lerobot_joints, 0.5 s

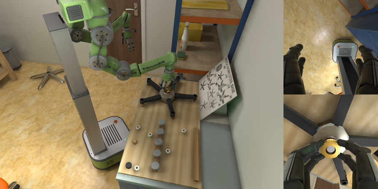R joints 19 -18 58 65 131 134 -64, 451 -322 103, 0 0 -100, -100 7 0, 27, tips 20 -21 145, 18 22 145, -18 22 145, -18 -22 145. L joints 13 -34 81 62 125 142 -158, 427 275 164, 0 0 -100, 0 -100 0, 126, tips 18 74 147, 18 -74 147, -18 -74 147, -18 74 147. Torso joints 836. Base. Camera -169 -1098 991, 33 64 -70, 88 -48 -2
{"right_j1.pos": 18.7, "right_j2.pos": -17.6, "right_j3.pos": 58.1, "right_j4.pos": 65.2, "right_j5.pos": 130.7, "right_j6.pos": 133.5, "right_j7.pos": -63.8, "right_grip.pos": 22, "right_thumb_x.pos": 19.7, "right_thumb_y.pos": -21.3, "right_thumb_z.pos": 145.0, "right_index_x.pos": 18.4, "right_index_y.pos": 21.9, "right_index_z.pos": 145.1, "right_middle_x.pos": -18.4, "right_middle_y.pos": 22.2, "right_middle_z.pos": 145.3, "right_ring_x.pos": -18.4, "right_ring_y.pos": -21.8, "right_ring_z.pos": 145.0, "left_j1.pos": 12.7, "left_j2.pos": -33.8, "left_j3.pos": 81.5, "left_j4.pos": 62.3, "left_j5.pos": 124.5, "left_j6.pos": 142.0, "left_j7.pos": -158.2, "left_grip.pos": 100, "left_thumb_x.pos": 18.4, "left_thumb_y.pos": 74.0, "left_thumb_z.pos": 146.6, "left_index_x.pos": 18.4, "left_index_y.pos": -74.0, "left_index_z.pos": 146.6, "left_middle_x.pos": -18.4, "left_middle_y.pos": -74.0, "left_middle_z.pos": 146.6, "left_ring_x.pos": -18.4, "left_ring_y.pos": 74.1, "left_ring_z.pos": 146.5, "t1.pos": 835.5, "forward.pos": 0.0, "left.pos": 0.0, "turn_left.pos": 0.0}

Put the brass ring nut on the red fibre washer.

{"right_j1.pos": 18.8, "right_j2.pos": -16.9, "right_j3.pos": 55.8, "right_j4.pos": 65.4, "right_j5.pos": 132.4, "right_j6.pos": 130.9, "right_j7.pos": -62.1, "right_grip.pos": 10, "right_thumb_x.pos": 18.0, "right_thumb_y.pos": 5.6, "right_thumb_z.pos": 131.9, "right_index_x.pos": 21.4, "right_index_y.pos": -18.1, "right_index_z.pos": 122.1, "right_middle_x.pos": -16.4, "right_middle_y.pos": -18.8, "right_middle_z.pos": 121.3, "right_ring_x.pos": -15.4, "right_ring_y.pos": 18.2, "right_ring_z.pos": 122.0, "left_j1.pos": 12.6, "left_j2.pos": -33.6, "left_j3.pos": 81.4, "left_j4.pos": 62.1, "left_j5.pos": 124.5, "left_j6.pos": 142.0, "left_j7.pos": -158.1, "left_grip.pos": 100, "left_thumb_x.pos": 18.4, "left_thumb_y.pos": 74.0, "left_thumb_z.pos": 146.6, "left_index_x.pos": 18.4, "left_index_y.pos": -74.1, "left_index_z.pos": 146.5, "left_middle_x.pos": -18.4, "left_middle_y.pos": -74.1, "left_middle_z.pos": 146.5, "left_ring_x.pos": -18.4, "left_ring_y.pos": 74.1, "left_ring_z.pos": 146.5, "t1.pos": 835.6, "forward.pos": 0.0, "left.pos": 0.0, "turn_left.pos": 0.0}
